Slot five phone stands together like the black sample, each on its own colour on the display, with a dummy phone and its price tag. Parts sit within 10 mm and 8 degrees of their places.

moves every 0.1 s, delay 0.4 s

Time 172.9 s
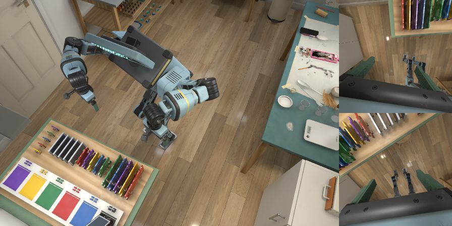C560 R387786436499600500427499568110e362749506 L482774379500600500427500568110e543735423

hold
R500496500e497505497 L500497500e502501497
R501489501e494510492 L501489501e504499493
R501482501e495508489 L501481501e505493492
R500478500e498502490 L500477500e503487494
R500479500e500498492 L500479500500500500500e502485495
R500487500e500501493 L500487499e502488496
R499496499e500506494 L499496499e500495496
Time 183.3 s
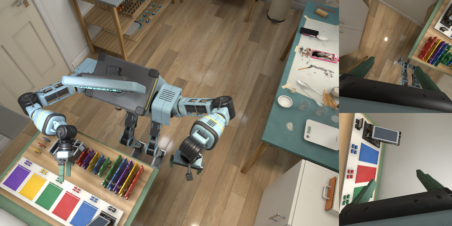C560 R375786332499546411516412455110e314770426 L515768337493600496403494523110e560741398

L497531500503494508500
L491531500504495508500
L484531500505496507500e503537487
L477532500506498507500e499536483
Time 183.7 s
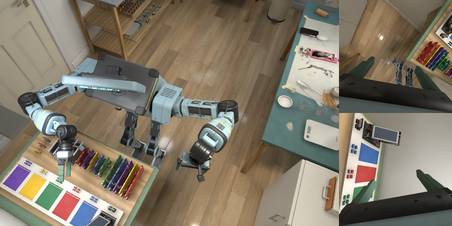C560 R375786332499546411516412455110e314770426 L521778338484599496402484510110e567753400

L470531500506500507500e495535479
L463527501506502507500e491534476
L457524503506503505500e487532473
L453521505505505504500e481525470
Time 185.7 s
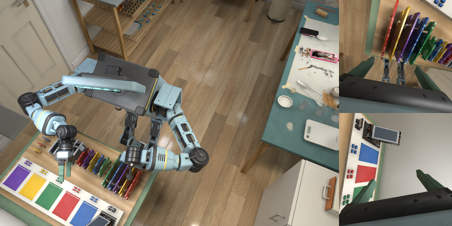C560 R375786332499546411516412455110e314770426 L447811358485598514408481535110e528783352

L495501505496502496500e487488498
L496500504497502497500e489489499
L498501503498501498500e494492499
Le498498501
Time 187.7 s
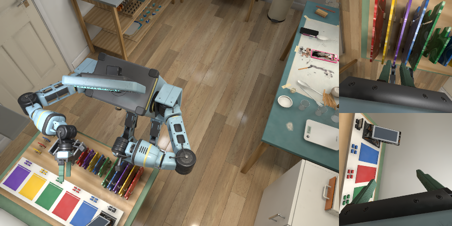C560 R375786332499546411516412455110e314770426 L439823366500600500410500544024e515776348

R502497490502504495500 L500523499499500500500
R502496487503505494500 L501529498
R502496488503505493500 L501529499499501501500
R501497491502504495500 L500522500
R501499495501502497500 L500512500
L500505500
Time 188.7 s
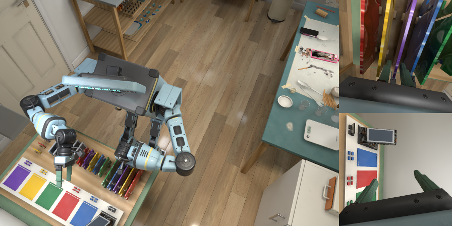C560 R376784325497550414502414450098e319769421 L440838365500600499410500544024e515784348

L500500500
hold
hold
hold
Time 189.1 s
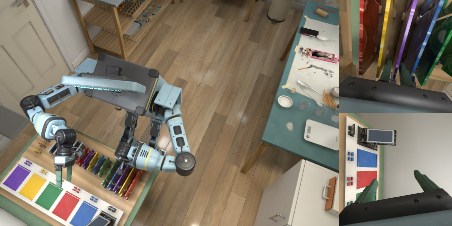C560 R376784325497550414502414450098e319770421 L440838365500600499410500544014e515784348

L500498500
L500488500e500490500
L500477500
L500465500
L499457499
L495454495501502502500
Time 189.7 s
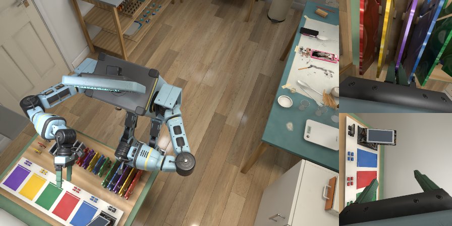C560 R376784325497550414502414450098e319770421 L440838365500600499410500544005e515784348

L489457490503504504500
L480468483504506507500
L473478476505509510500e491498498
L471484473506510511500e491501498
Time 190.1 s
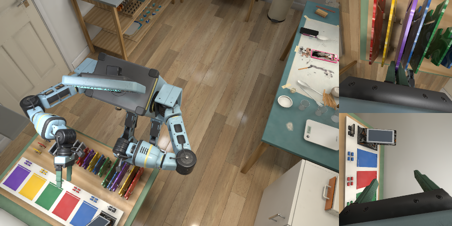C560 R376784325497550413502413450098e319770421 L440824365499600499410500544005e515776348

L471484473506510512500
L470484473506509512500
L470488473507509512500
L470485473506510512500
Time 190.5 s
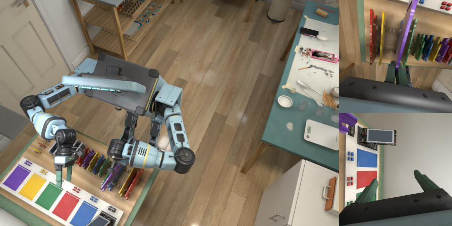C560 R376784325497550413502413450098e319770421 L432809358490599506416488552005e512772348

R500499500 L471484473506510512500
L471484474506509512500
L472485474506509511500
L474486476505508510500
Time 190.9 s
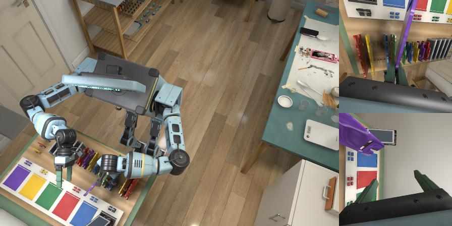C560 R376784325497550413502414450098e319769421 L418802346475595520428468562005e505774347

L478488480504507509500
L486491487503505506500
L493495493502502503500
hold
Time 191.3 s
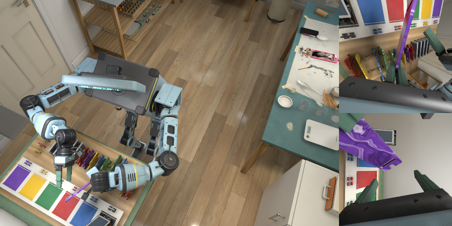C560 R376784325497550414502414450098e319769421 L406795335463587534445450567005e491776346

L500500499499500501500
L500500500
hold
hold
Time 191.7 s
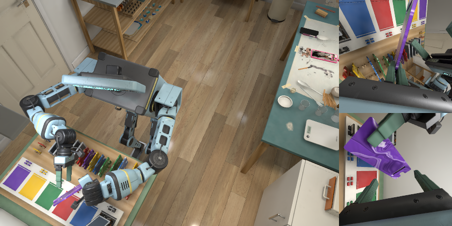C560 R376784325497550414502414450098e319769421 L399791329459581542455442568005e480774348

hold
R501502497500497503500
R502504493500493506500
R503506490500489509500
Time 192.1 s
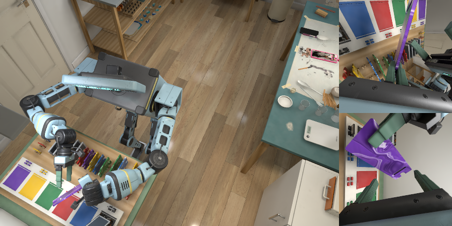C560 R376784325497550413502414450098e319769421 L399791328458581541456442569005e481774347

R503507488499487511500
R503507487499487511500
R504508487500487511500
R504508486500488510500
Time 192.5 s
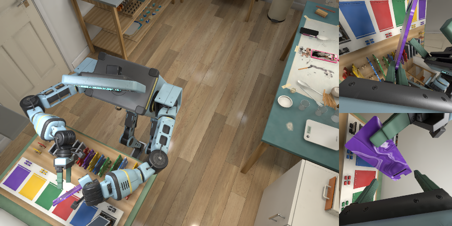C560 R376785323500550413511414450098e319769421 L399791328458581541456442569005e481775347

R503508486500490508500
R503508486500495505500
R502507488
R501505493499500500500
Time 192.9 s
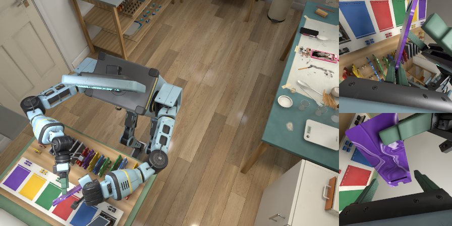C560 R378788317509550414535418455098e320770420 L399791328458581541456442569005e481775347

hold
hold
R500499500500500500460
R500500500500500500460
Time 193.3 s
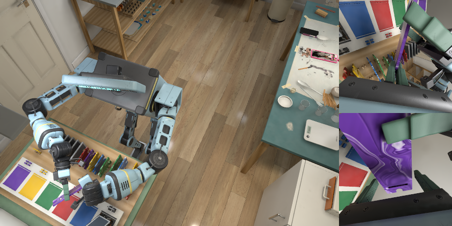C560 R379792312511551415543420458098e323771417 L399791328458581541456442569005e481774347

R500500500500500500460
R500500500500500500460
R500500500500500500490 L500500500500500500525
R500500500500500500490
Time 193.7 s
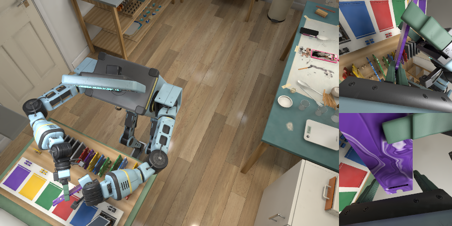C560 R379792312512550414543420459087e323771417 L399791328458581541456442569005e481774347

R500500500500500500490
hold
R498499499 L501498499
R489496492501500499500 L505490495
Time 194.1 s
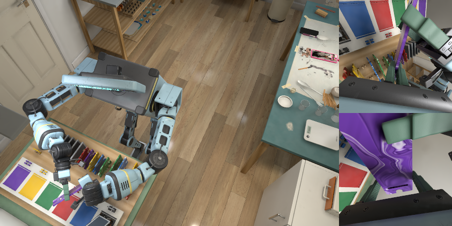C560 R379792312512550414543420459080e323771417 L399791328458581541456442569014e481775347

R481493487502502498500 L509484493500499499494
R483492492505505494500 L513487500498496495500e511487500
R491492501508509490500e503491499 L515496511495492491500
R497492508510510488500 L515505520494491489500
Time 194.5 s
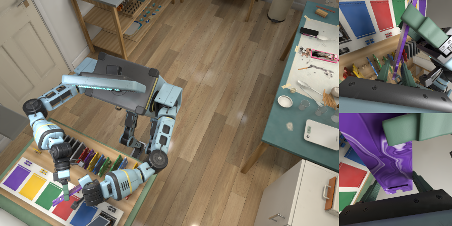C560 R378792311512551415543420459080e323771417 L399790328458581541456442569030e481774347

R499490510510510488500 L512510524493491489500
R499494509511511488500 L510515525493490489500
R500494509511511488500 L509515525494490488500
R500493510510510488500 L510514524494490488500
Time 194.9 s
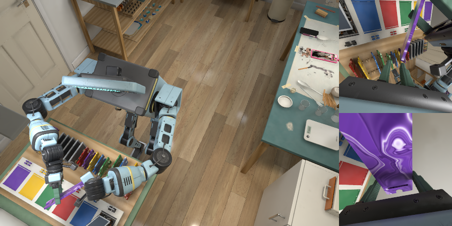C560 R372788309510557418530420448080e324769417 L405787330463587534445450567024e485770347

R500493510510510488500 L511514525494490488500
R500492510510510487500 L510514526494490489500e503491501
R501493510510510488500e503495500 L508514526494490489500e499489502
R500493509510510488500e505492498 L502516529494491489500
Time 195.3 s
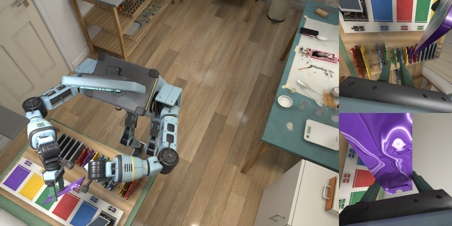C560 R372785313509568427506427432080e326766416 L409793341475595519428468562024e493769347

R501494509511510488500 L494519532495491489500
R500490510510510488500 L482518531496493491500
R500493510510511488500 L472519529497496494500
R500492510510511488500 L464518525
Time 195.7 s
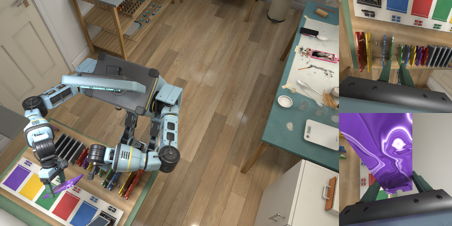C560 R372783317512576437481439423080e327763415 L413800352489599506415487552024e495765348

R502492510510510488500 L461516522
R502492510511510488500 L460516522500500500500e459504510
R501492509510510488500 L461516521e460503513
R501492509509509488500 L465519519e465506513
